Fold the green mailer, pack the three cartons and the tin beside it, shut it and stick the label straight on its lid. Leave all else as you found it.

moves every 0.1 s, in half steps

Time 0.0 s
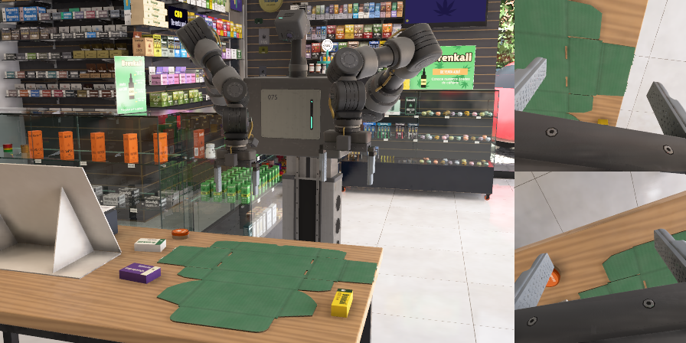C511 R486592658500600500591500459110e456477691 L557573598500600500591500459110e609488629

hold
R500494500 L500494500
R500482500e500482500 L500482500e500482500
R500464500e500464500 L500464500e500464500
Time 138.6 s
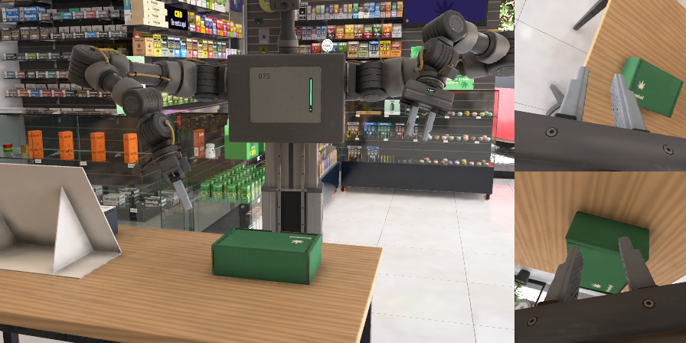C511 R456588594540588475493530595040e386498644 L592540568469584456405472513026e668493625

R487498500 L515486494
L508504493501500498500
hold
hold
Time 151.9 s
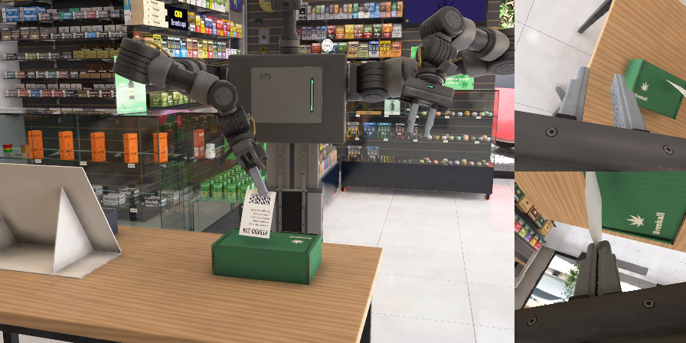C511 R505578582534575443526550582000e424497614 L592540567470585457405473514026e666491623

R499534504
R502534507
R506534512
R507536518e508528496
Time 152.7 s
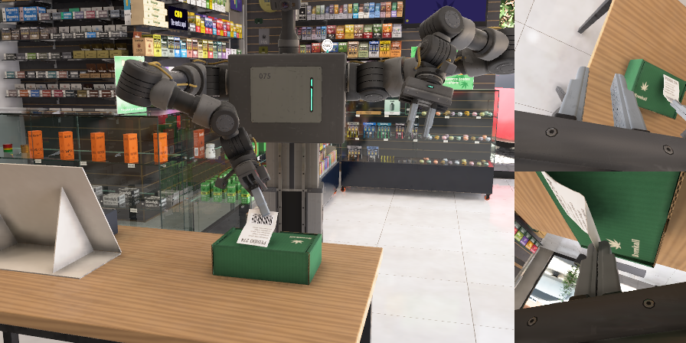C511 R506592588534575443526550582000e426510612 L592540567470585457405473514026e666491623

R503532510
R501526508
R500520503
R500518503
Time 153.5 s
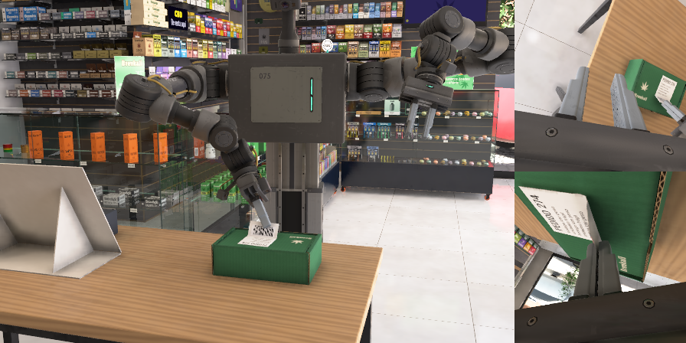C511 R507599589535575443526550582000e425519612 L592540567470585457405473514026e666491623

hold
R500502500500500500520
R500500500
R500498500502500501540
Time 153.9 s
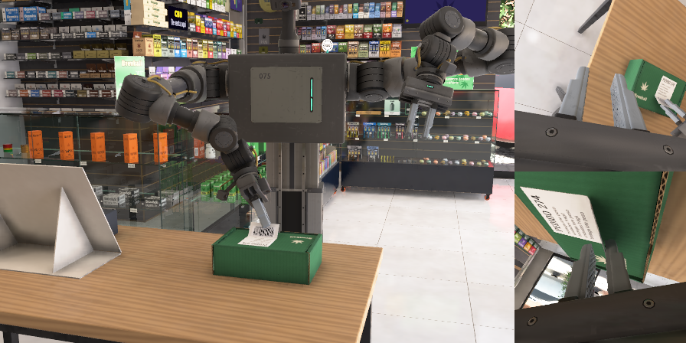C511 R507599589534575443526550582020e425519612 L592540567470585457405473514026e666491623

R501496498502500501532
R500496500500500500500
hold
R499500502
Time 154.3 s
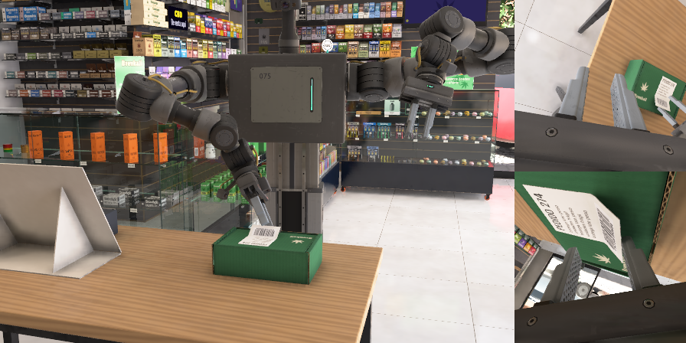C511 R507599589534575443526550582045e425518612 L592540567470585457405473514026e666491623

R502498507
R505496516e513492493
R509494527e526486490
R511492534e532484484
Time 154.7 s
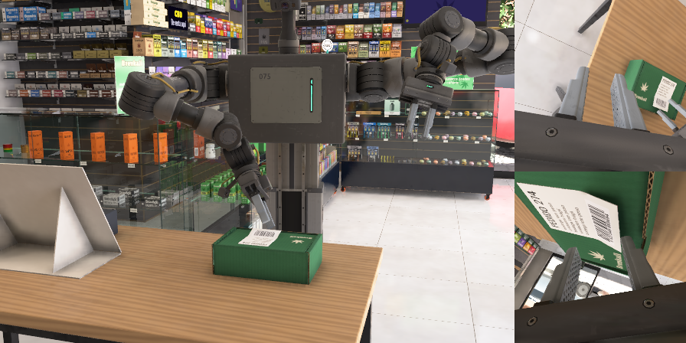C511 R508598593534575443526550582045e428517611 L592540567470585457405473514026e666491623

R513484535e541474483
R510478530e543464483
R505482519e533472487
Re516486495
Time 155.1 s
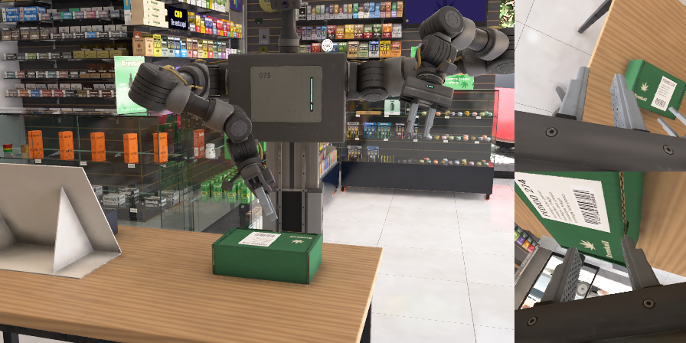C511 R510595598534575443526550582045e435512608 L592540567470585457405473514026e666491623

hold
hold
hold
hold
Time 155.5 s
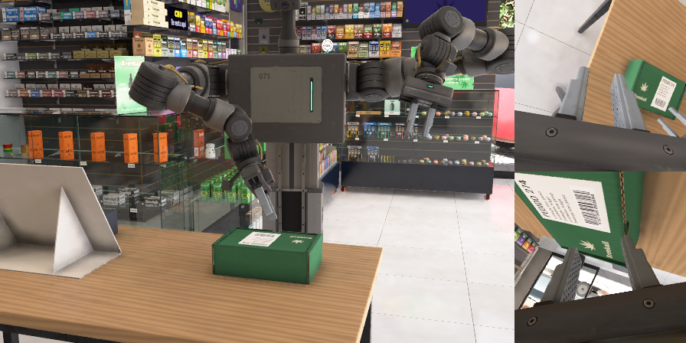C511 R510595598534575443526550582045e436511608 L592540567470585457405473514026e666491623

R496502492515502507503
R492504484527506514500
R488504476534508519500
R489504479535508520500
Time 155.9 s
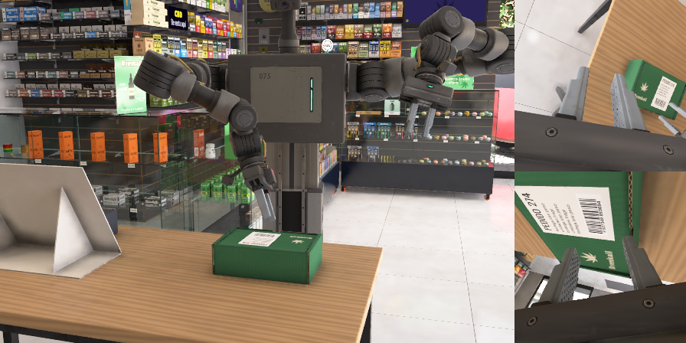C511 R508596595525586456525538589048e439504608 L592540567470585457405473514026e666491623

R489502479535508520500
R487502480537508521500
R489504479537508521500
R489504479535508520500
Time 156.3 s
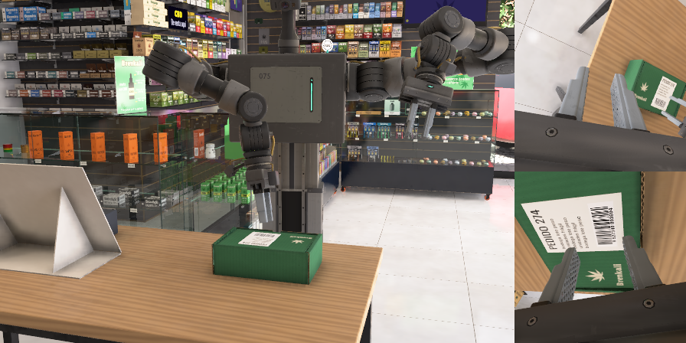C511 R506596591511597478527518595048e445498607 L592540567470585457405473514026e666491623

R487504477534508519500
R485504473532508517500
R481516453523506513500e542504495
R477530434512504507500
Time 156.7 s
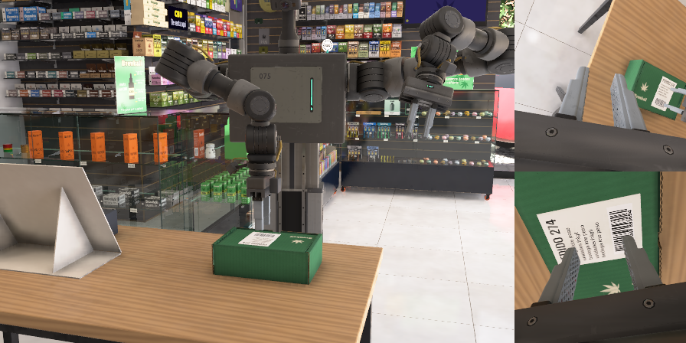C511 R503598583500600497530503595048e453498606 L592540567470585457405473514026e666491623

R482536445
R491532475
R497526498
R499520502
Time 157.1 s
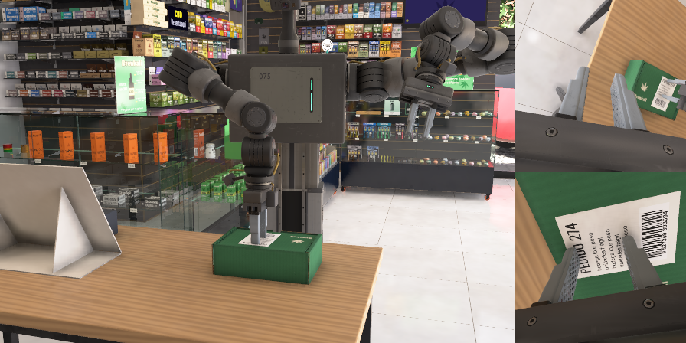C511 R501604578499600498531502595048e456502605 L592540567470585457405473514026e666491623

hold
R502506501
R502498501
R502490504
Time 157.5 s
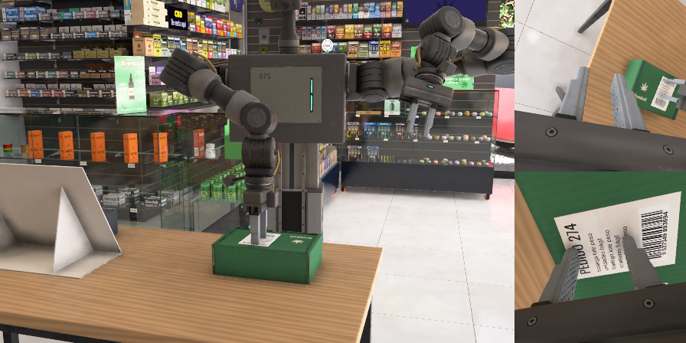C511 R501604578499600497530503595048e456503605 L592540567470585457405473514026e666491623

R507488518
R508494532
R508508529
R503518512
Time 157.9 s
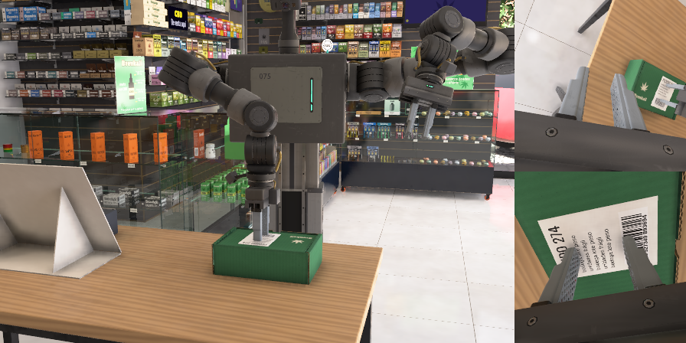C511 R502604582499600497531503595048e455502605 L592540567470585457405473514026e666491623

R500516503
R500506500
R499498502
R501490506
R505488516
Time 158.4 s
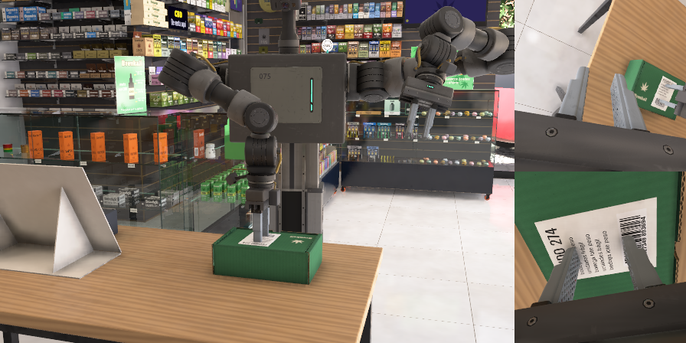C511 R503604583499600497530503595048e455503605 L592540567470585457405473514026e666491623

R509494527
R508508526
R505518514
hold
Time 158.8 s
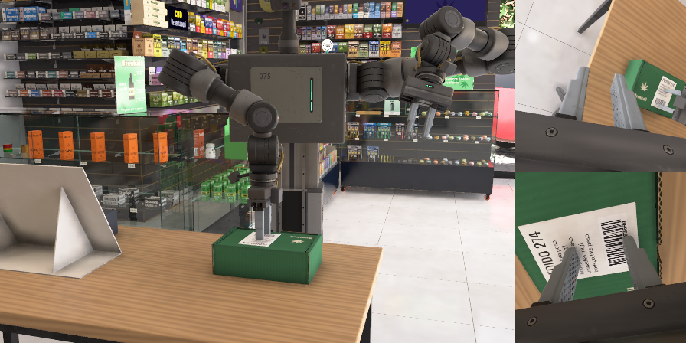C511 R504605587499600497531503595048e455504605 L592540567470585457405473514026e666491623

R500508500
hold
hold
R496466505499500502500e495468504
R491426511496500502500e487432510
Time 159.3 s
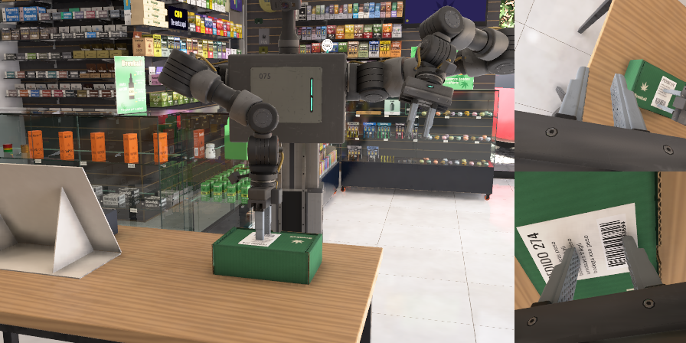C511 R504603588499600497530503595048e455502605 L592540567470585457405473514026e666491623

R483398522488500503500
R474400540482500507500
R470402548479500507500
R469412544479500507500
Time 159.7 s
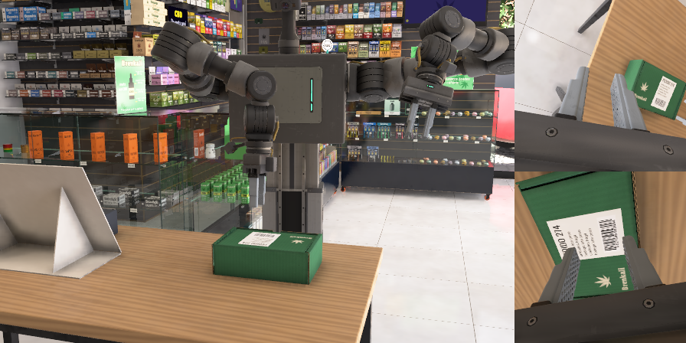C511 R500584594496599486530515594048e450485609 L592540567470585457405473514026e666491623

R478442528486500505500
hold
R499498502
hold
